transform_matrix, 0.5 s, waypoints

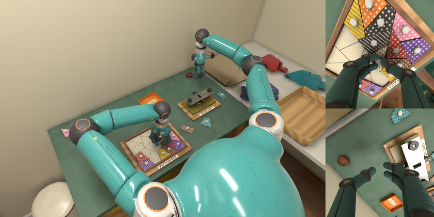R 615 -402 123, -5 2 -100, -91 42 5, 16, tips 0 -17 145, 12 16 146, -12 16 147. L 395 11 41, 5 3 -100, -81 -58 -5, 4, tips 0 10 145, 12 -11 146, -12 -10 146. Base. Camera -82 312 882, 57 -38 -73, -56 -83 -1
right matrix: -0.421 -0.906 -0.049 0.615 -0.907 0.421 0.018 -0.402 0.005 0.052 -0.999 0.123; gripper: 0.016; thumb: 0.000 -0.017 0.145; index: 0.012 0.016 0.146; middle: -0.012 0.016 0.147
left matrix: 0.579 -0.814 0.046 0.395 -0.815 -0.579 0.026 0.011 0.006 -0.052 -0.999 0.041; gripper: 0.004; thumb: 0.000 0.010 0.145; index: 0.012 -0.011 0.146; middle: -0.012 -0.010 0.146
base: 0.000 0.000 0.000

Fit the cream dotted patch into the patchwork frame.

right matrix: -0.421 -0.906 -0.050 0.615 -0.907 0.421 0.018 -0.402 0.005 0.053 -0.999 0.123; thumb: 0.000 -0.018 0.145; index: 0.012 0.017 0.147
left matrix: 0.579 -0.814 0.046 0.396 -0.815 -0.579 0.026 0.009 0.005 -0.052 -0.999 0.034; gripper: 0.000; thumb: 0.000 0.006 0.143; index: 0.012 -0.006 0.144; middle: -0.012 -0.007 0.145
